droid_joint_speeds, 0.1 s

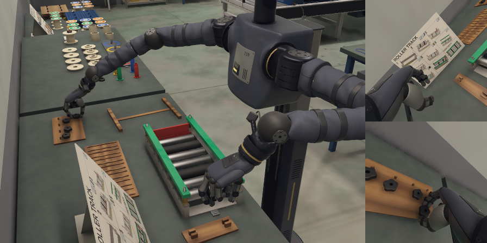R joints 77 46 -113 43 91 -27 26, 678 -524 24, 0 0 -100, 94 -33 0, 28, tips 15 26 124, 24 69 125, 7 70 125, -10 40 63, -21 39 57. L joints 93 104 -91 117 91 -54 -2, 416 460 232, 0 0 -100, -97 25 0, 33, tips 15 -23 124, 23 -70 125, 6 -71 125, -10 -41 66, -21 -40 60. Torso joints 771. Base. Camera 736 1081 830, -30 -82 -49, -94 35 -2

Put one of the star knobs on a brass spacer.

[0.35, 0.23, -0.06, 0.44, -0.29, -0.23, 0.27, 0.86, 0.000, 0.000, 0.000, 0.000, 0.000, 0.000, 0.000, 0.000, 0.000, 0.000, 0.000, 0.000, 0.000, 0.000, 0.000, 0.00, 0.01, 0.00, 0.01, 0.00, 0.00, -0.01, 0.66, 0.000, 0.000, 0.000, 0.000, 0.000, 0.000, 0.000, 0.000, 0.000, 0.000, 0.000, 0.000, 0.000, 0.000, 0.000, 0.000, 0.000, 0.000, 0.00]
